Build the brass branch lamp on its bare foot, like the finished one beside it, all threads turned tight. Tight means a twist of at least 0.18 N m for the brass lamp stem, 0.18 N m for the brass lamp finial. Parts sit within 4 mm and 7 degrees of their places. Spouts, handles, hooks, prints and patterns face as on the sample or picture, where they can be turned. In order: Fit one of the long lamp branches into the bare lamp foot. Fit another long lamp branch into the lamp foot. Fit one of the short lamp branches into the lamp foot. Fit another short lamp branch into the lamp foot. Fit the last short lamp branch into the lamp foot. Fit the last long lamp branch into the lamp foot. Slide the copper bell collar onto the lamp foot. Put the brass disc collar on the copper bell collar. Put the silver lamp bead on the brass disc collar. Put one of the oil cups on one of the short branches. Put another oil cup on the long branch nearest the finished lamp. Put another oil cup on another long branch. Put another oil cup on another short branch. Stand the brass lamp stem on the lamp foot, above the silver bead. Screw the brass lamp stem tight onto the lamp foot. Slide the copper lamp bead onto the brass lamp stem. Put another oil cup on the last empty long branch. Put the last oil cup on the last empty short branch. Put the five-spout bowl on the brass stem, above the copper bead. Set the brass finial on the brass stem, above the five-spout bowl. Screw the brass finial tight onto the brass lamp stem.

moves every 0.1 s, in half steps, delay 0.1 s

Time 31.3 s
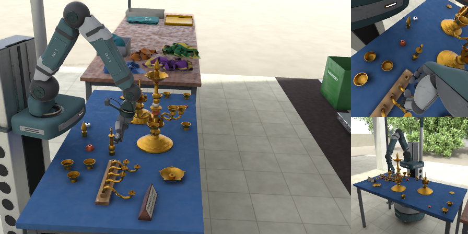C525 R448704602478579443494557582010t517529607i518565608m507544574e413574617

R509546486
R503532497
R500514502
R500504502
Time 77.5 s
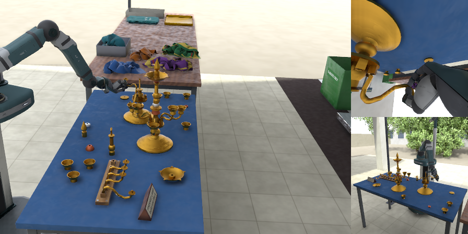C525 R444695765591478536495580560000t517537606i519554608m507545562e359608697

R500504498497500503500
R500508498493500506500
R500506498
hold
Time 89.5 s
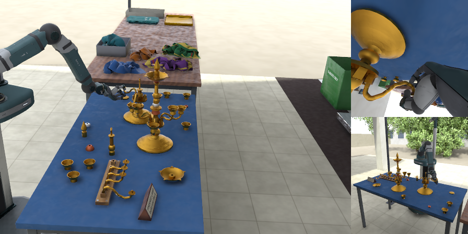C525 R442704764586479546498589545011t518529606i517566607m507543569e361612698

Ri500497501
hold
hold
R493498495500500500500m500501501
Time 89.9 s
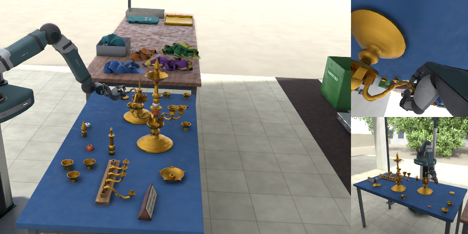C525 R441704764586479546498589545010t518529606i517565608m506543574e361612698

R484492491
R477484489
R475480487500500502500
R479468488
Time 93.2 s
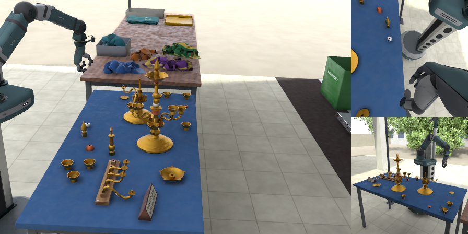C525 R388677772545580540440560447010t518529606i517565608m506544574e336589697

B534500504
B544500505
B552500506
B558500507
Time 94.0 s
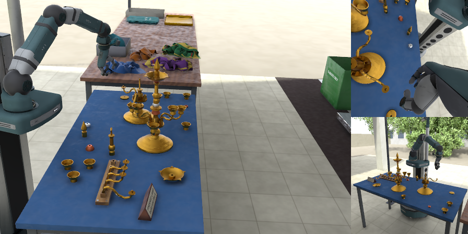C525 R425677760544580542442560445010t518529606i517565608m506544574e372589684

B555500506
B547500506
B538500505
B527500504
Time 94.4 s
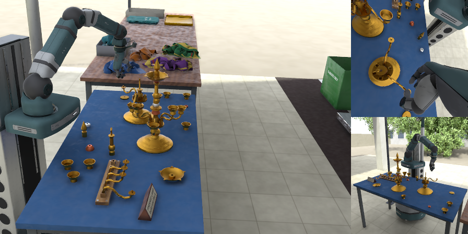C525 R445677754543580542443560444010t518529606i517565608m506544574e395589677

B516500502
hold
hold
hold
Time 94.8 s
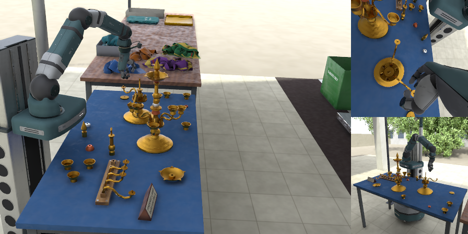C525 R450677752543580543443560444010t518529606i517565608m506544574e402589674

hold
hold
hold
R502510498
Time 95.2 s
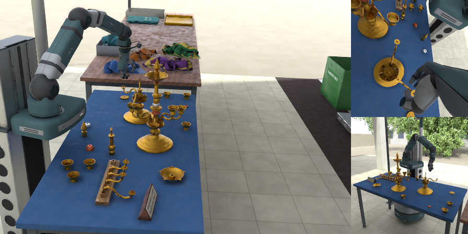C525 R450677752543580543443560444010t518529606i517565608m506544574e402589674

R505522497498502500500
R509538494498504500500
R511548494498504500500
R511542494498504500500
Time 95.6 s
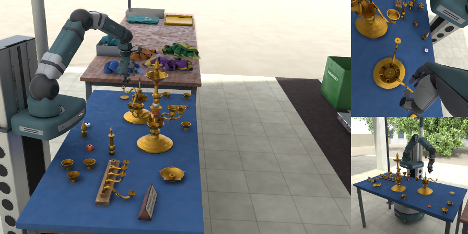C525 R451683751543580541442560445010t518529606i517565608m506544574e403591676

R507528494
R503512495
R500504498
R500500500
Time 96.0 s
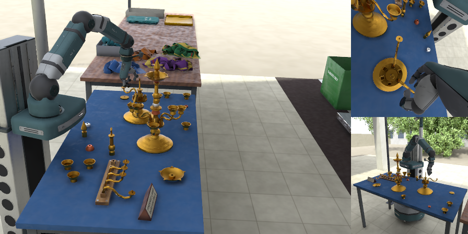C525 R452688750544581540441559445010t518529606i517565608m506544574e405593677

hold
hold
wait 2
R498498502
hold
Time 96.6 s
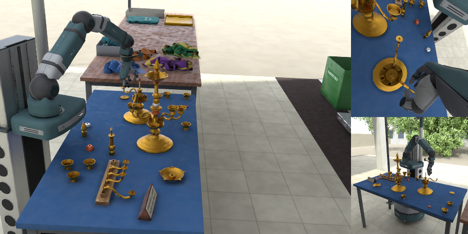C525 R452688751544581540441559445010t518529606i517565608m506544574e405593677

hold
hold
R500510498
R500520498
R502528498
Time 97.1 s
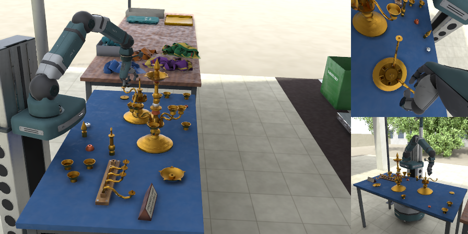C525 R452689751544581540441559445010t518529606i517565608m506544574e405593678

R502532500
R502530500
R502524500
R500516500
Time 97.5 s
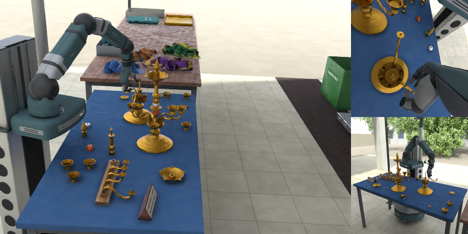C525 R452696751544581540441559445010t518529606i517565608m506544574e406596679

R500512502500500500500
hold
hold
Rt500505500i501495500
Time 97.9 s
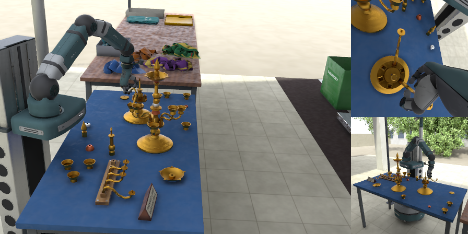C525 R453699751544581540441559445010t518529606i517565608m506544574e407597680

hold
hold
Rt500502500i500495500
Rt500497500i500495500
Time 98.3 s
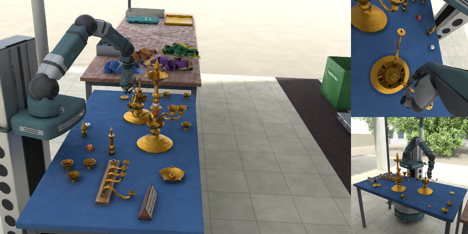C525 R453699751544581540441559445004t518533606i518561608m506544574e407597680

Ri500495500
Ri501495500
Ri501495500
Rt500501500i500499499
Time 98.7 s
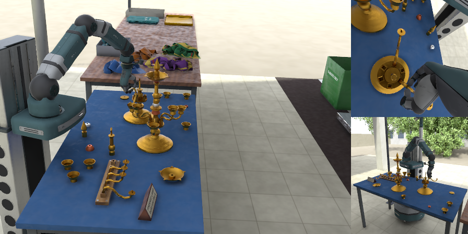C525 R453699751544581540441559445004t518531606i519556608m506544574e407597680

Rt501507498i501495497m500500498
Rt501511496i502491494m500500497
Rt500507497i501494496m500500497
Rt500506498i500492496m500500497
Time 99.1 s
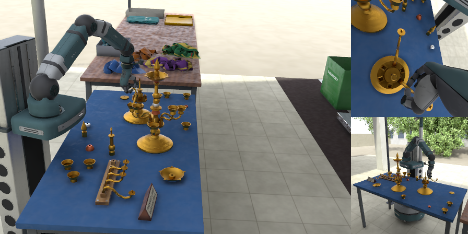C525 R453699751544581540441559445000t518534606i521554608m506544573e407597680

R500496498m500500497
R500490500t502506498i501491495m500500497
R500486500t502507497i501489493m500500497
R500480500t502508496i500489492m500500497
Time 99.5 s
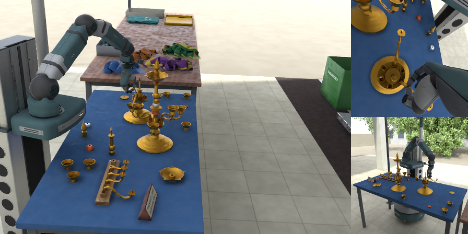C525 R453698751544581540441559445000t517535606i521553609m506544569e407597680

R500472498t501506497i497491493m500500497
R500464498t502505498i499492494m500500497
R500466500m500500497
R500474500
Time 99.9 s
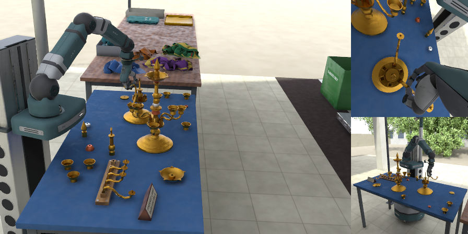C525 R453692751544581540441559445000t517535605i521553609m506544565e406595678

R500486500t503505498m500501498
Rt503507497i499490493
Rt503509496i499489491
Rt503510495i500487490
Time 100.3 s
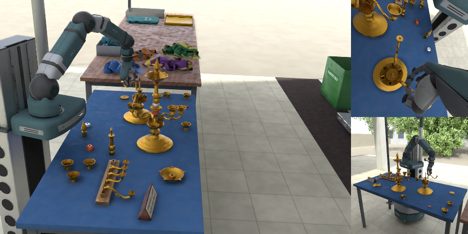C525 R453689751544581540441559445000t517535606i521553609m506545563e405594678

R500498500t503513493i503486489
R505496503500506500500i504485489
R512496508500514500500
R521494514502528500500
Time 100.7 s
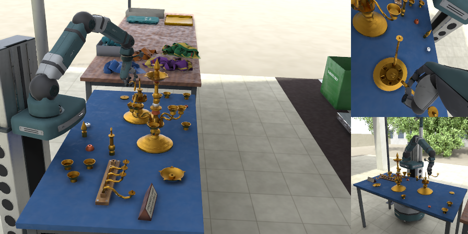C525 R453688751544581539440559446000t518535606i519553609m506545563e405594678

R531492520503544497500
R540490522505562497500
R544488523506576499500
R543488519508584498500
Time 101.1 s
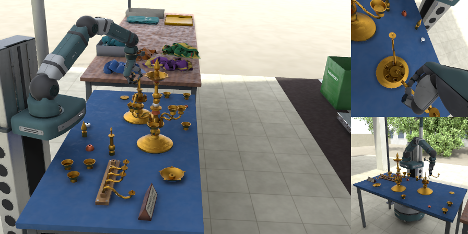C525 R460687755556579524427561469000t518535606i519553609m506545563e409600681

R541490511508588498500
R537492502508590500500
R532494495510592500500
R527494484511592502500
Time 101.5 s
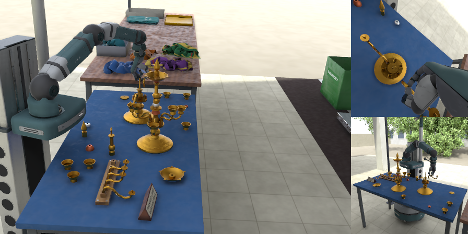C525 R469685756560579488425561524000t518535606i519553609m506545563e414609685

R523494474511590502500
R517496467511586502500
R514498462511578502500
R506510464509560502500
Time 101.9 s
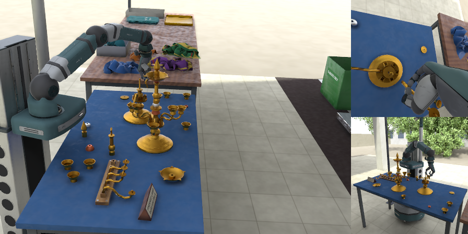C525 R474684750540582458458557571000t518535606i519553609m506545563e418609682

R502522471506540501500
R499528486504520501500
R499524496
R500514500500500500500
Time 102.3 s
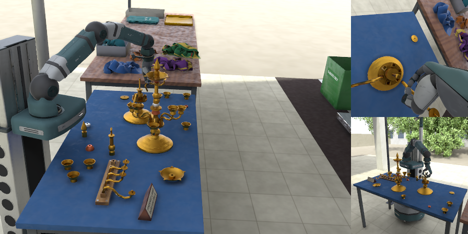C525 R474688743524584451483553583000t518535606i519553609m506545563e418604678

R500504500
hold
hold
R500500500497498503500
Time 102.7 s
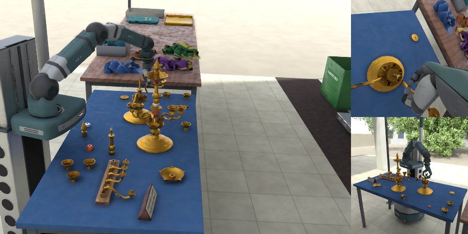C525 R474690743523584451483553583000t518535606i519553609m506545563e418605679

R498500500491498506500
R495500503484496512500
R493502504479496515500
R495502503483496514500
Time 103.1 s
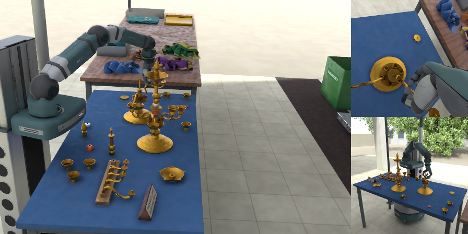C525 R473690744520582446479557579000t518535606i519553609m506545563e420610681

R496500501488498509500
R496498499
R498500500498500500500i504485488
hold
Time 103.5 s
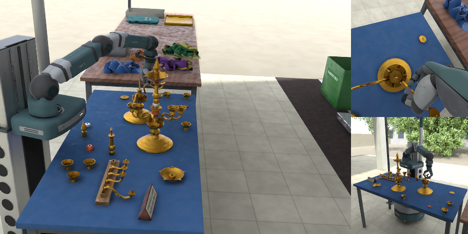C525 R472690744515577439473563573000t518535606i519553609m506545563e422621685

hold
R500502498500498500500
R499506496
R500508498
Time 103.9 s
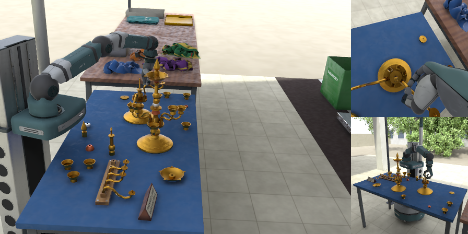C525 R472691744516577438472563572000t518535606i519553608m506545563e422621686

R500508500
R500508500
R500506500
hold
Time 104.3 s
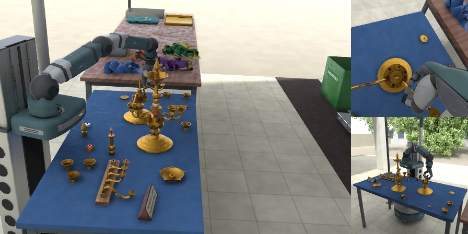C525 R472693744516577438472563572000t518535606i519553608m506545563e423622686

hold
hold
R502502500
R506506499
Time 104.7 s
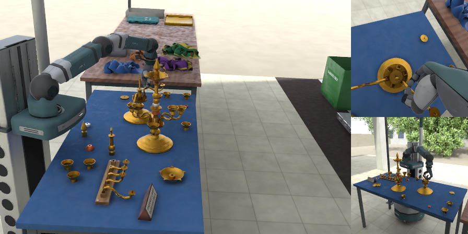C525 R472693744516577438472563572000t518535606i519553608m506545563e423622686

R510508500
R510510500
R508512500
R504512499t502512495
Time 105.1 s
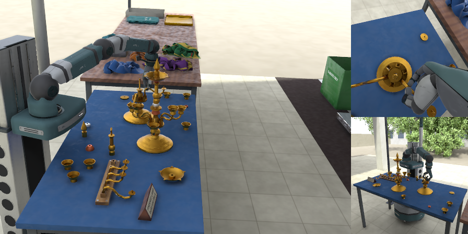C525 R474696743516577438472563572000t517535605i519553609m506545563e424625686

R502512500
R502510500
hold
hold
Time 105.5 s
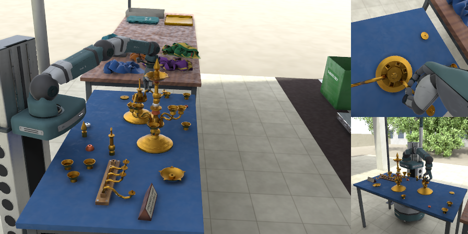C525 R475698743516577438472563572000t517535605i519553609m506545563e424626686

hold
R500500500t502506498i502492494
Rt500500499i500499500
Rt500498500i499502500
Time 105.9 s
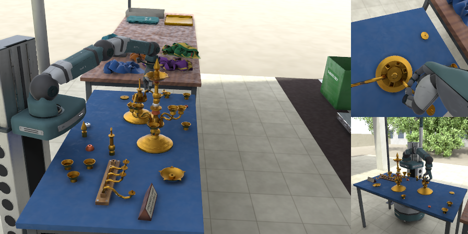C525 R475698743516577439472563572000t517535605i520553609m506545563e424626686

Rt500495502i499504500
Rt500494499i498511498m500499503
Rt501492500i499511498m500500504
Rt501498500i499507499m500500507
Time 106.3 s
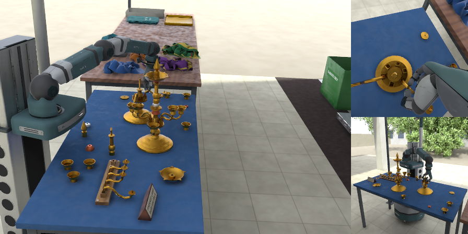C525 R475698743516577439472563572008t516530606i518561608m506544564e424626686

Rt501502501i500501500m500500506
Rm500500506
Rm500499505
Rm500500502
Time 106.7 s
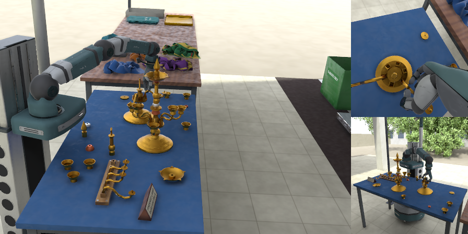C525 R475698743516577439472563572009t517530606i518564608m506544571e424626686

Rm500500502
Rm500500501
R500494500
R500486500
R500472498
